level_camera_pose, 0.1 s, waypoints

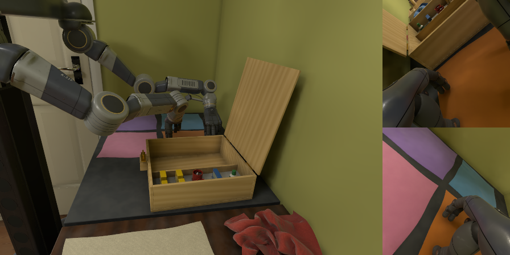R -76 452 892, 0 100 -1, -18 0 98, 56, tips 15 11 124, 24 82 125, 7 82 125, -10 41 66, -21 39 59. L 101 452 920, 0 100 0, -18 0 98, 56, tips 14 -11 125, 24 -82 125, 6 -82 126, -10 -40 66, -22 -39 60. Base. Camera 469, 2 40 92, 100 -5 0
R481613473500600499482500598056t500500500i500500500m500500500r500500500l500500500 L525613480500600500482500598056t500500500i500500500m500500500r500500500l500500500 B500500500

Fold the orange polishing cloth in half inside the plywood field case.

R481614473500600500482500598056 L525614480500600500481500598055l501500499
